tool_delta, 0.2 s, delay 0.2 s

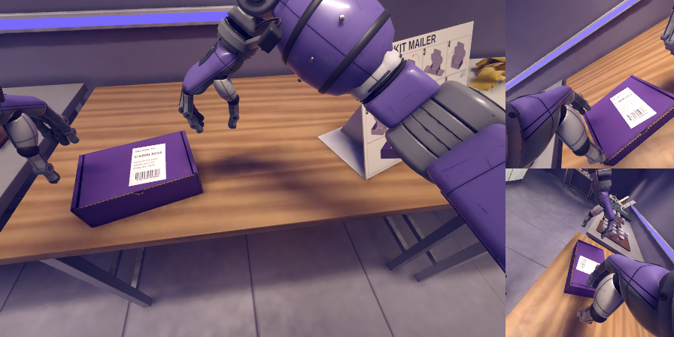R -73 262 340, 7 100 -3, -100 7 -4, 48, tips 15 15 125, 20 78 126, 4 78 125, -12 79 122. L -327 267 261, 4 100 -2, 26 -3 -97, 79, tips 15 0 125, 21 -94 125, 4 -94 126, -13 -94 122. Base. Head 0 49. Camera 449, 0 76 65, 100 0 0

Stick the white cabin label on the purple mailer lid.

done
